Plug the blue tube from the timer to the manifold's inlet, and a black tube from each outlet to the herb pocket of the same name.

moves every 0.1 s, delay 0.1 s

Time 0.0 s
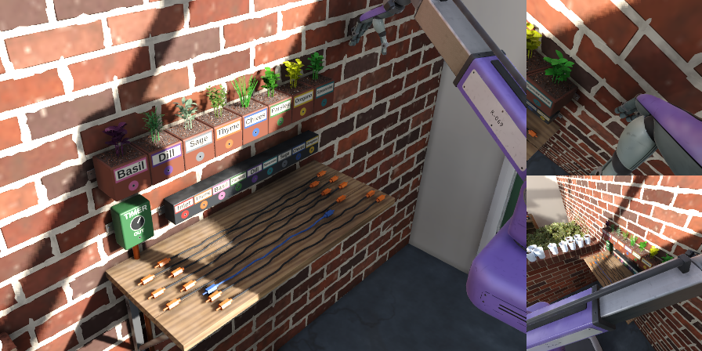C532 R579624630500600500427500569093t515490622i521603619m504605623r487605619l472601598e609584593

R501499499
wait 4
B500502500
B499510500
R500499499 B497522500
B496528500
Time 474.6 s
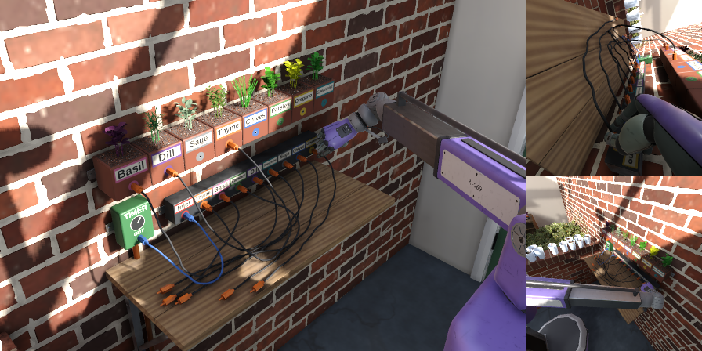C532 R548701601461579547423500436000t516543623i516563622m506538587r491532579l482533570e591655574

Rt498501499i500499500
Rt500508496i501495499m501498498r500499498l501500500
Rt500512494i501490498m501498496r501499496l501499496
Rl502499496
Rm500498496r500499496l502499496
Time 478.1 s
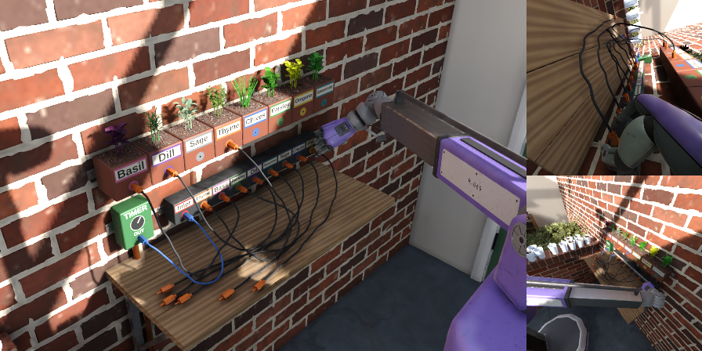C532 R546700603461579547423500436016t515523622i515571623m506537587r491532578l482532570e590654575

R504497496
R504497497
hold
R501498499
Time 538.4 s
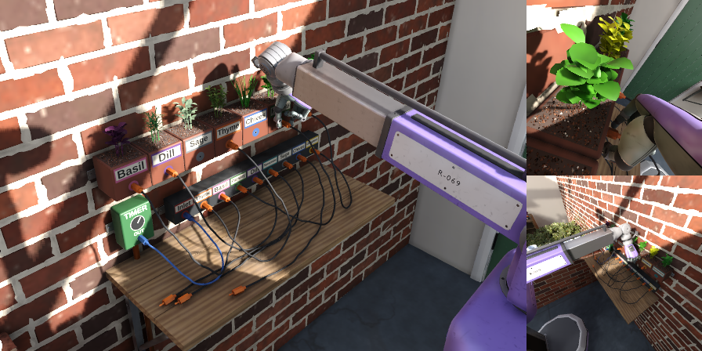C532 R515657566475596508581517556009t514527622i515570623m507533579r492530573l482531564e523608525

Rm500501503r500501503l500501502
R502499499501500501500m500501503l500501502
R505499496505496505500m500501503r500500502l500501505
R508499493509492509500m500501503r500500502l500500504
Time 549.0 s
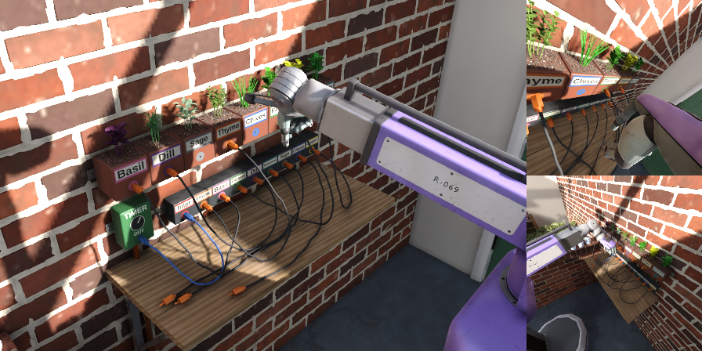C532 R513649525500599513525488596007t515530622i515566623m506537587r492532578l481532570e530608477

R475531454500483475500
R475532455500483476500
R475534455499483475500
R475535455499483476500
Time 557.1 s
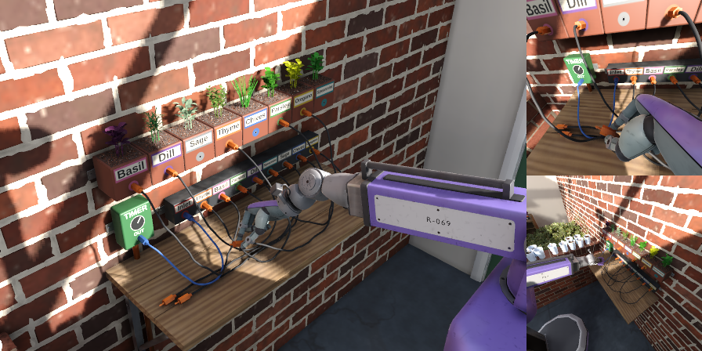C532 R488694489452575454448518583000t515539622i516562622m507533570r492529564l483531556e548652473

R519448521500527487500
R521453521501528488500
R522459523501529489500
R523463524502529489500
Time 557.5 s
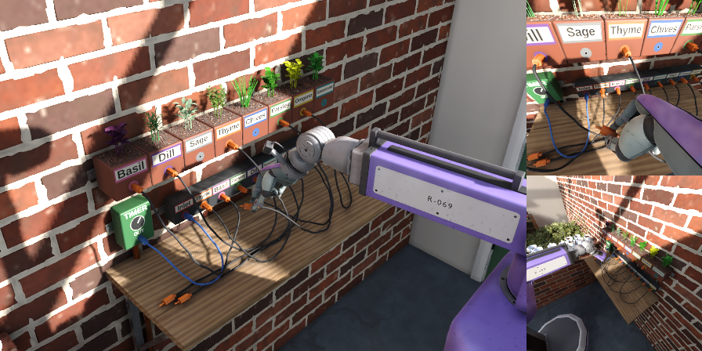C532 R495675499453583471484524596000t515539622i516562622m507533570r492529564l483531556e547631472

R523468526502529490500
R523472528502529491500
R522477532502529491500
R519481535502529490500
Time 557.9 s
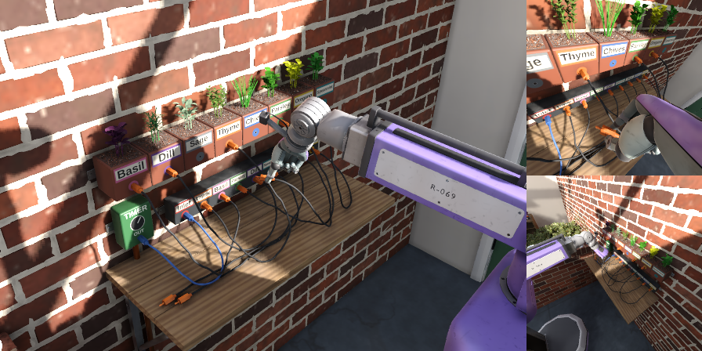C532 R504663510456589491524522595000t515539622i516562622m507533570r492529564l483531556e543618472

R514485541502529490500
R508489545502529490500
R499492551502527491500
R490495553501524492500
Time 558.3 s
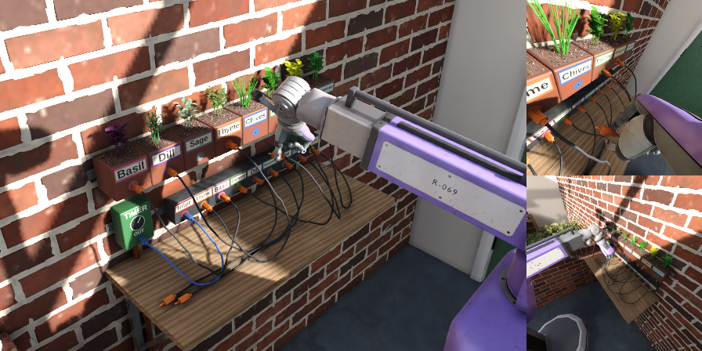C532 R510658526467594508560515578000t515539622i516562622m507533570r492529564l483531556e534612481

R484498546500516494500
R483499535500509497500
R485499523
R488499516501501500500
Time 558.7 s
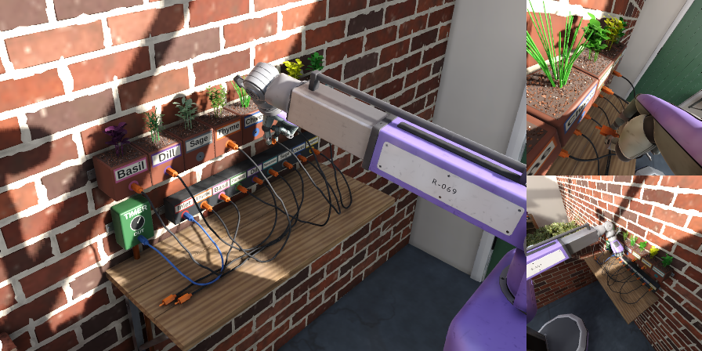C532 R505657542475596513575510565000t515539622i516562622m507533570r492529564l483531556e518610498

R493499508
hold
hold
R502499499500500500500t504519491
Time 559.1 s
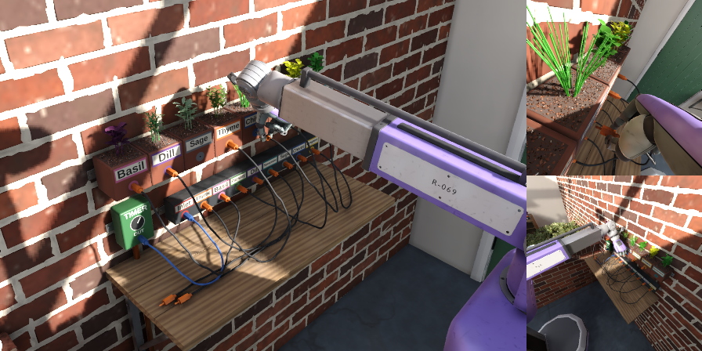C532 R501657546476596514576509565000t515539622i516562622m507533570r492529564l483531556e514610502

hold
hold
hold
R500498500501501501500
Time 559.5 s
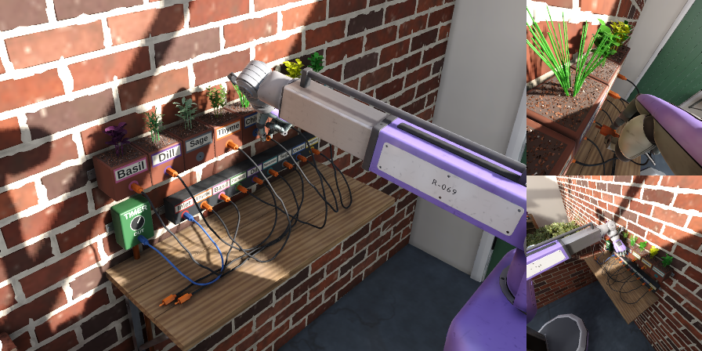C532 R501657546476596514576509565000t515539622i516562622m507533570r492529564l483531556e514610502

R500497500502501501500
R499497501
R498498503
R497498504
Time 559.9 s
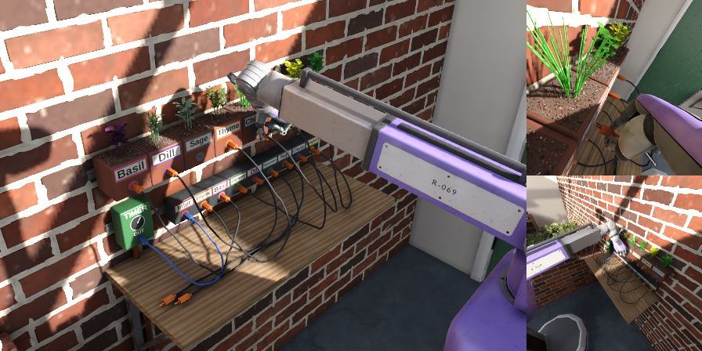C532 R501656547475596516576509564000t515539622i516562622m507533570r492529564l483531556e514610502

R497499504
R497499503
R497500503
R498499503
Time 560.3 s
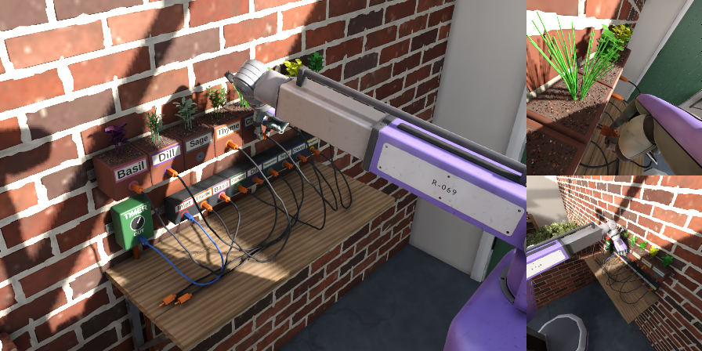C532 R499656548475596516576509564000t515539622i516562622m507533570r492529564l483531556e512610503

hold
hold
R499500501
hold
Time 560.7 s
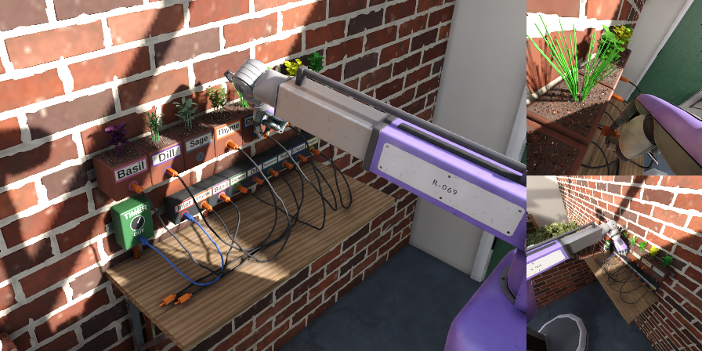C532 R499656548476596516576509564000t514540622i516563622m507533570r492529564l483531556e511610504

hold
R498502503500501500500t506526486i505471489l501500501
R497503504500503500500t506528485i506469488
R495502505500505500500
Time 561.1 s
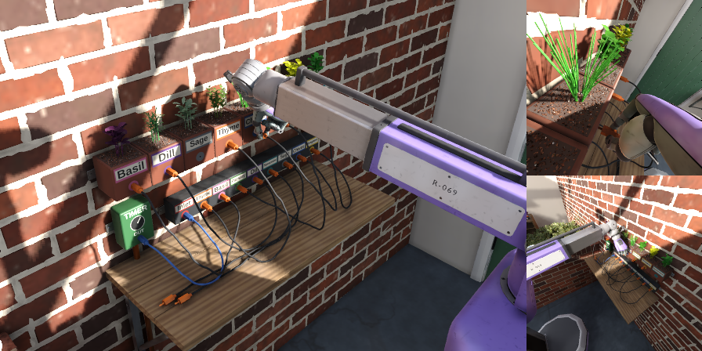C532 R499656548476596516577509563000t513540621i516563622m507533570r492529564l483531556e511610504

R494501505500505500500
R494501505500504500500
R495502505500503500500
R495501504500502500500t510527485
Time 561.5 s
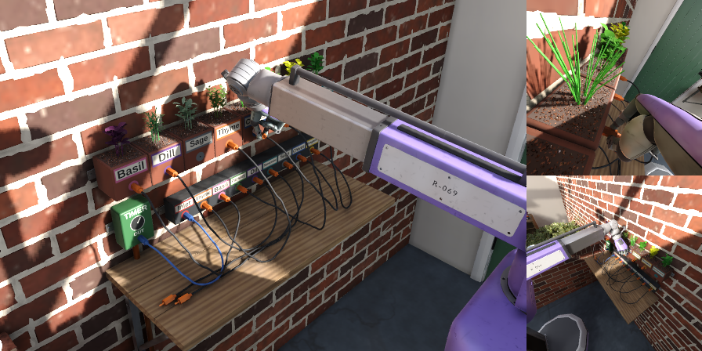C532 R498656549477596518581508558000t512541621i516563622m507533570r492529564l483531557e508611506

R495501504
hold
hold
hold
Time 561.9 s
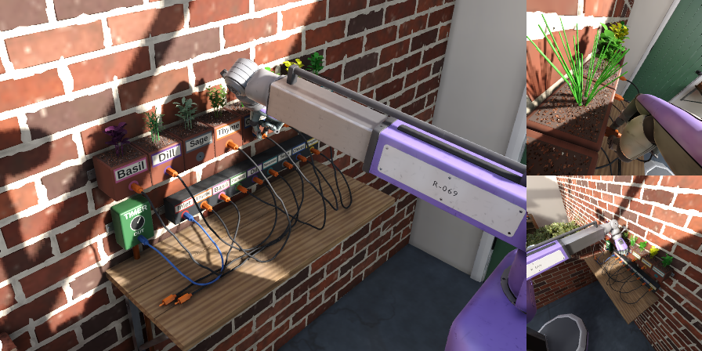C532 R498656549478596518582508556000t510541621i516563622m507533570r492529564l483531557e507611506

Rt513526486i506469488
hold
hold
R500501502t512525487i505471490
R502500500t512524488i505473490
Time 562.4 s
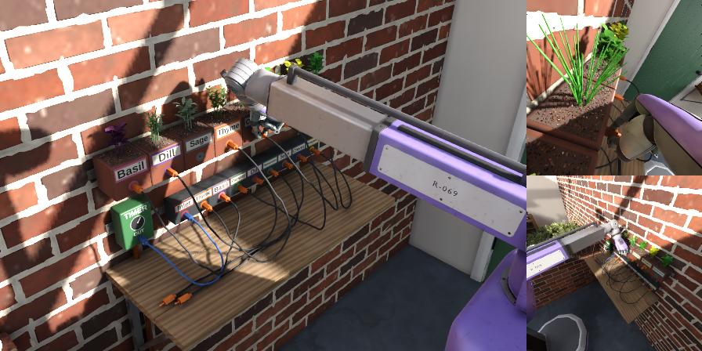C532 R498656549478596518582508556000t511541621i516563622m507533570r492529564l483531557e507611506

R502500500t512523488i505474491
R501500500t509518492i503481494r500500499
Rt502507498i501493499l501500500
Rt499500500i500501500r499500500l499500500
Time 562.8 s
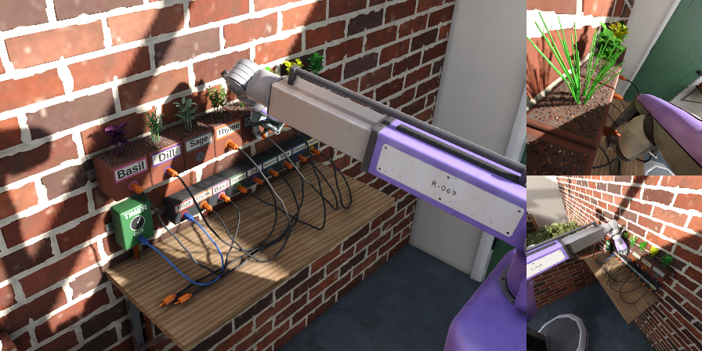C532 R498657549478596518582508557000t514540621i516563622m507533570r492529564l483531557e508610505

Rr499500500l499500500
Rt500500499i500501500r499500500l500500501
Rt500500499r501500500l501500500
Rt501498499i500502500r501500500
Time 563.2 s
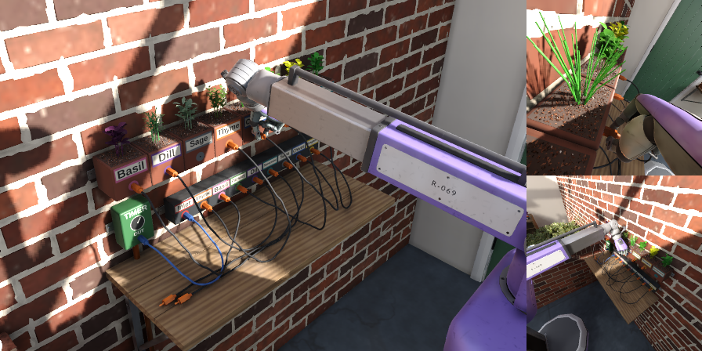C532 R498657549478596518582508557000t512538622i515565623m507533570r491529564l482531556e508611506

Rt501491500i499506501m500500504r500500503l501500502
Rt502488500i499507500m500501506r499501506l501499506
Rt502491501i500504500m499502511l500501507
Rt502496501i500500499m500501506l500500508
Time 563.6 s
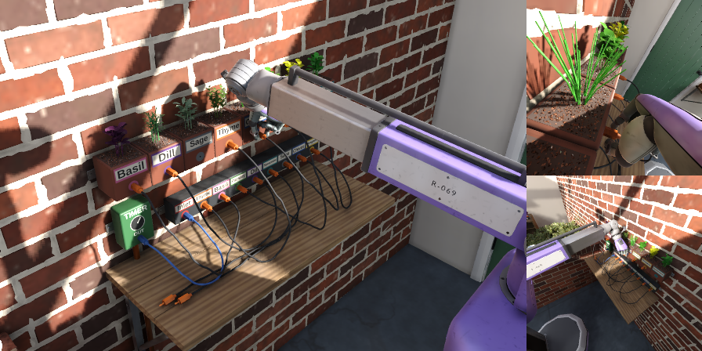C532 R498657549478596518582508557005t513531621i515569623m507533573r492529567l483530558e508611506

Ri500498500m500500507r500501503l500502508
Ri500498500m500501506r500501503
Rr500501503l500502505
Rr500501503
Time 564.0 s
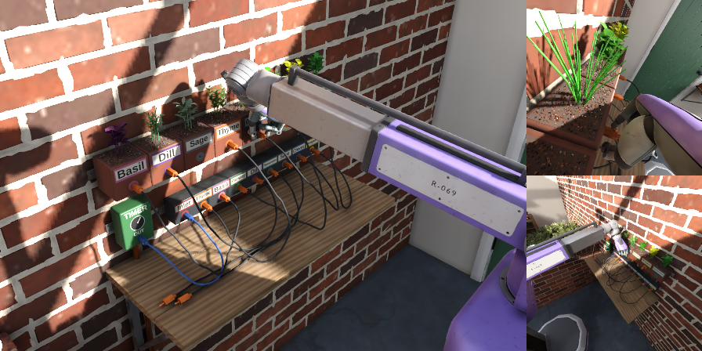C532 R498657549478596518582508557009t515527622i515569623m507534582r491531574l482531567e508611505

Ri500499500m500501502r500500502
R502499500501499501500m500501502
R505499497504495504500r500500501l501500501
R508500494507491507500
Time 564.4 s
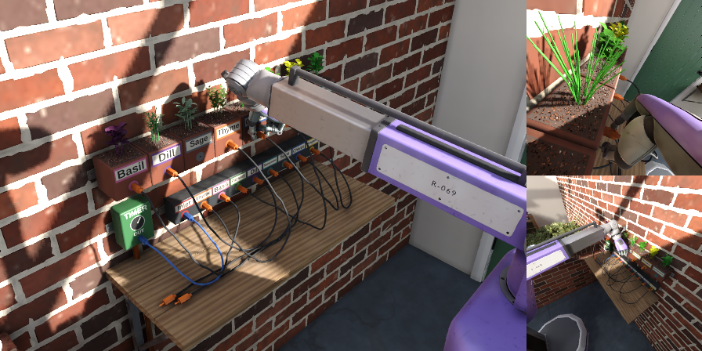C532 R498657549477595519581509558010t515527622i515568623m507536586r491531577l482532569e508611505

R511500491509488509500l501500501
R511500491510487510500l500500501
R510499491511487510500
R509500492510488510500
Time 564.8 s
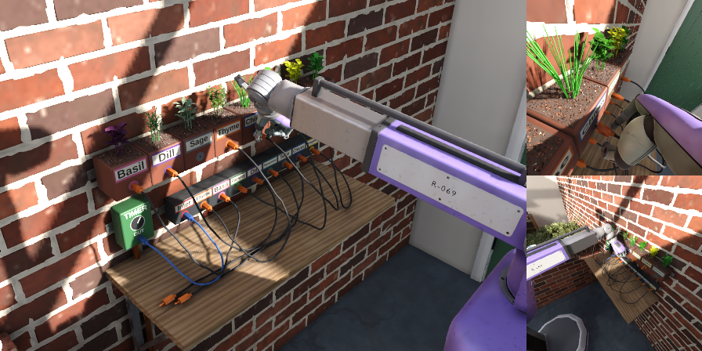C532 R501657547463589525570510571010t515527622i515567623m507536587r491532578l482532570e520613497

R507499495507492507500
R504499498
hold
hold
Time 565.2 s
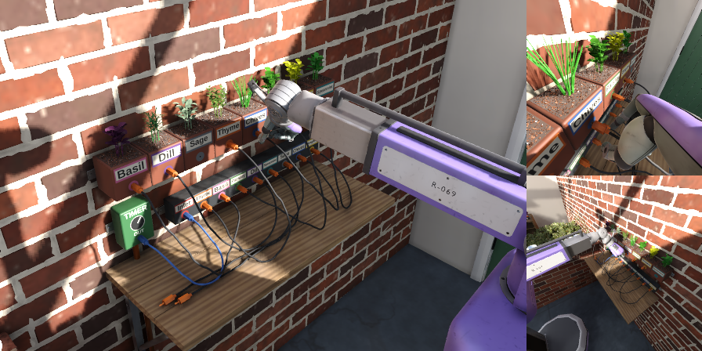C532 R502657545454584528562509578010t515527622i515567623m507536587r491532578l481532570e529617491

R501500499
R501501499t500503500i500497500
Rt500506499i501494499
hold
Rt500505500
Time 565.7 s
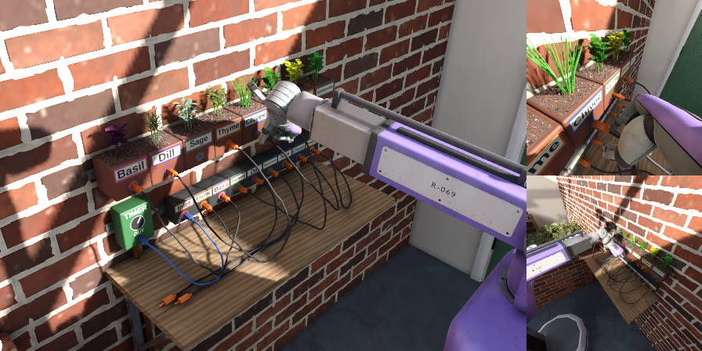C532 R502657545454584528563509578006t515529622i515565623m507536587r491532578l481532570e529617491

Rt500504500i500501500
Ri499502500
Rt500504500i499503501
Rt500504500
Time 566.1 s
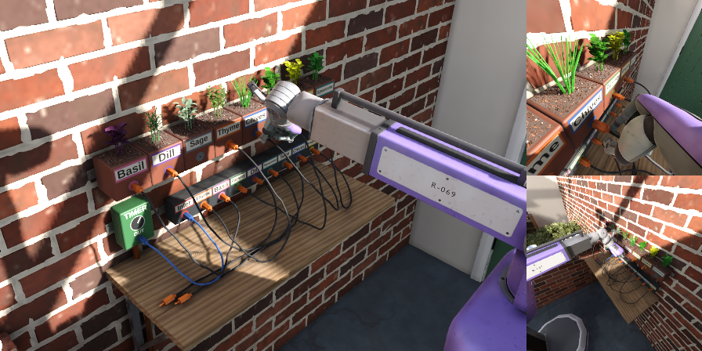C532 R502657545454584528563509577000t515535622i516563622m507536587r491532578l481532570e529617491

Rt500504500
Rt500504500i500498500
Rt500504500i501496499
Rt500504500i501495499
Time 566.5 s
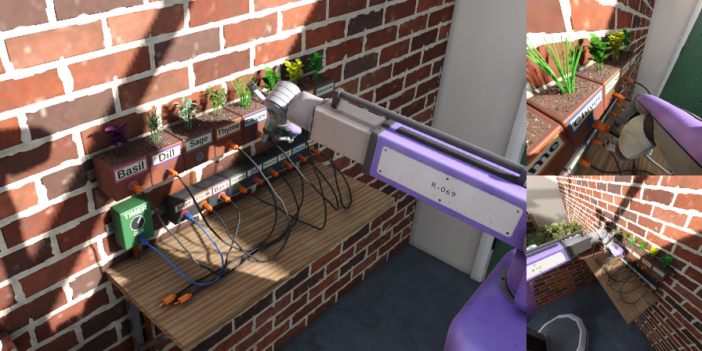C532 R502657545454584528563509577000t515539622i515564623m507536587r491532578l481532570e529617491

Rt500505500i501498500
Ri500503501
Rt499506499i499503500
Rt499507499i499499500
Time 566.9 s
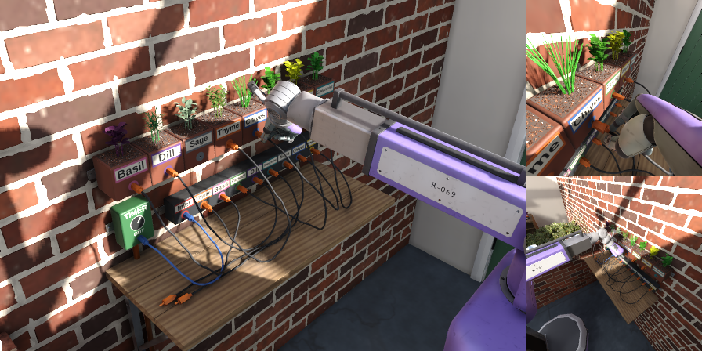C532 R502657545454584528563509577000t516540623i516563622m506537588r491532578l481532570e529617491

hold
Rt499504498i500501500
Ri500499500
Ri500497499
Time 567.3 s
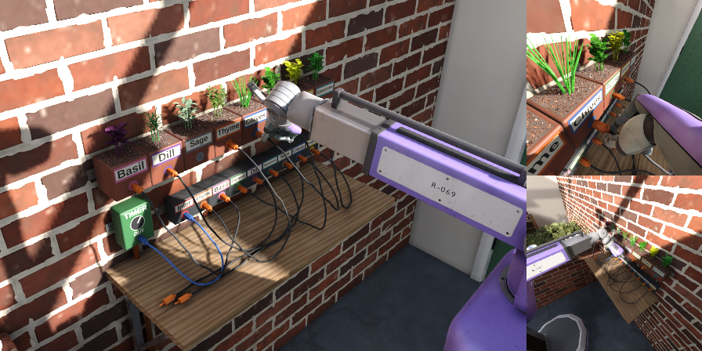C532 R502657545454584528563509577000t516541623i516563622m506538588r491532578l481532570e529617491

Rt499503499i500501500m500499499
Ri500501500
Rt499506499i499503500
hold
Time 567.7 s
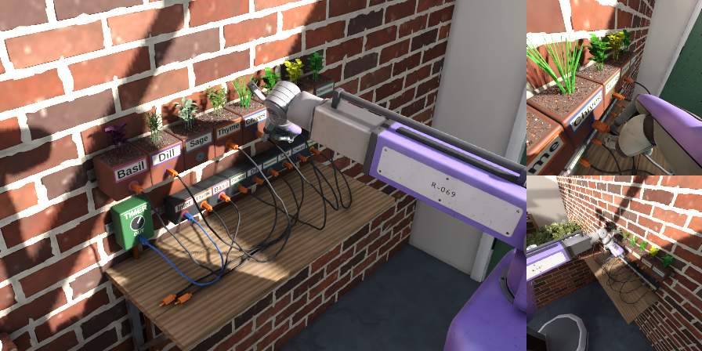C532 R502657545454584528563509577000t516540623i516563622m506537587r491532578l481532570e529617491

Ri500502501
Rt499503499i499502501
hold
Ri500498500
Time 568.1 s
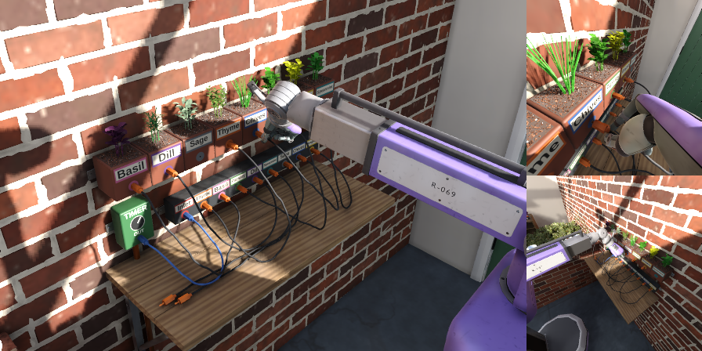C532 R502657545454584528563509577000t516541623i515565623m506538588r491532578l481532570e529617491

Ri500496500
Ri500495499
Ri500495499
Ri500496500
Rt499504499i500502501
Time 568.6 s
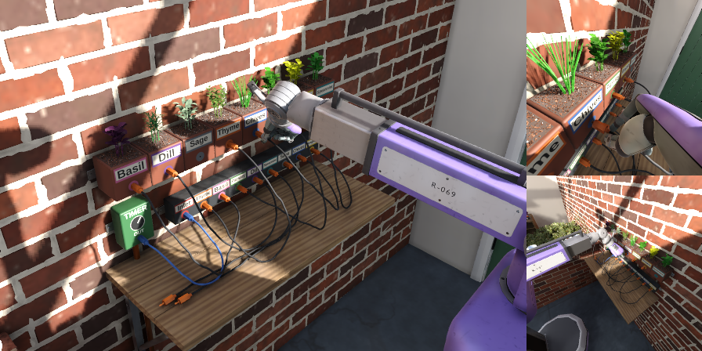C532 R502657545454584528563509577000t516541623i516561622m506538587r491532578l481532570e529617491

Rt499507499i499507501
Rt499506499i499503501
Rt500511495i501490498m500498498r500499499l501500499
Rt501519490i503479494m500498496r500499496l502499497
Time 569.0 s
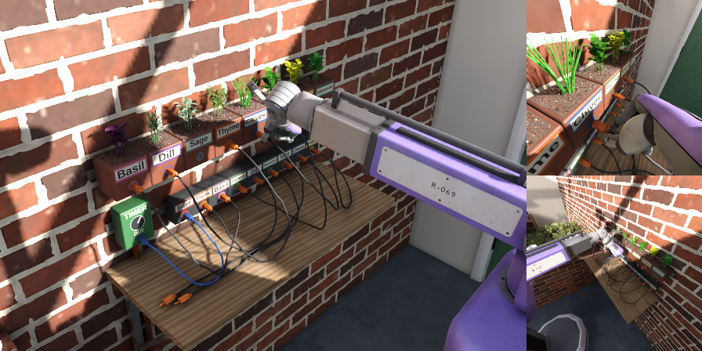C532 R502657545454584528563509577000t516541624i515565623m506538588r491532578l481532570e529617491

Rt499506498i500499500m500498499r500499500l501501501
Rt500509497i501495499m500498499r499500500l500501501
Rt501516493i502488496m500498497r500499497l501500498
Rt502523489i504480494m500498496
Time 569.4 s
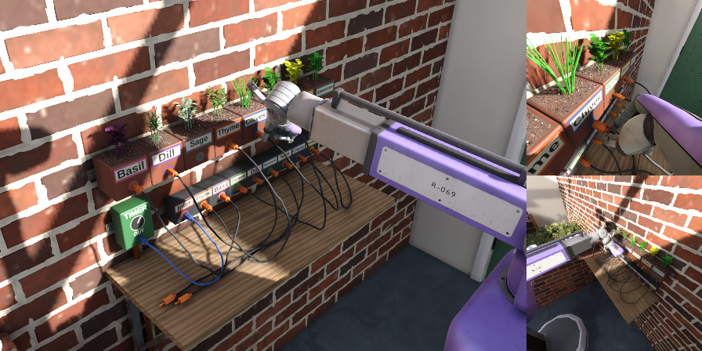C532 R502657545454584528563509577000t516542623i516561622m506538587r491531577l482532570e529617491

Ri503480493l502499496
Rm501498496r500499496l502500496
R500499501t501525487i502478492m501498496r500499496l501500496
R499499502m501498496r500499496l501499496
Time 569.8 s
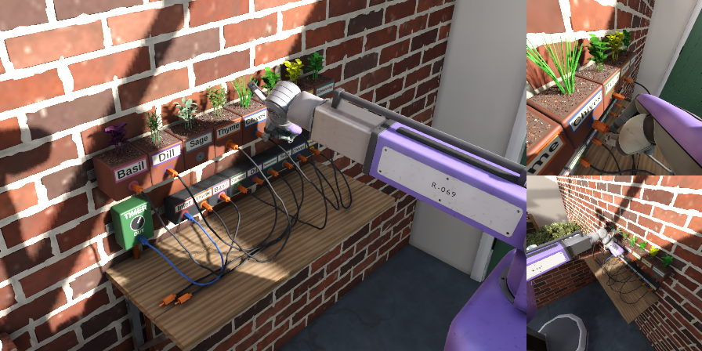C532 R502657545454584528563509577000t516544623i516559622m506537584r492530574l483531565e529617491

R499498502m500498496r500499496l501499496
Rm500498496r500499496l501500496
Rm500499496r500499496
R497499503i496480492m500499496r500499496l500500498
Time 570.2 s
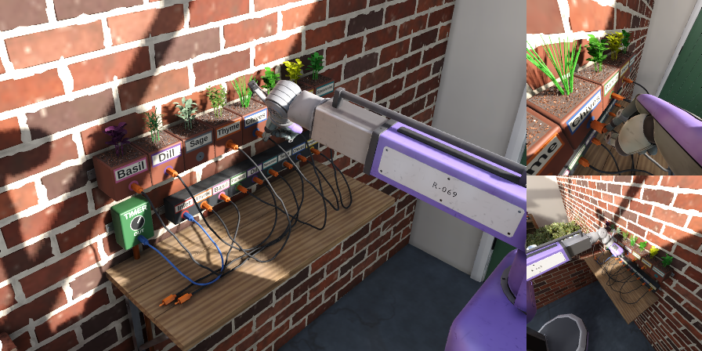C532 R503657545454584528563509577000t518544623i524557622m506536582r492529569l484530560e529617491

R495499505t501525488m500499496r500500496l500500498
R493499507
R494500506i501479492m501499496
Rm501499496r500501498
